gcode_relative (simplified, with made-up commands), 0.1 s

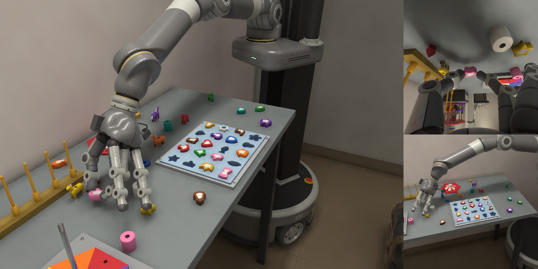R 856 459 849, 50 26 -83, -40 92 5, 25, tips 0 -25 176, 30 117 163, 0 23 178, -30 113 166. Base. Camera 910 1042 1278, -41 -77 -49, -88 48 -2

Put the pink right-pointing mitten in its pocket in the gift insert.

G91 G1 X-4.5 Y-20.3 Z6.7 A0.2 B0.3 C-1.3 S10.2
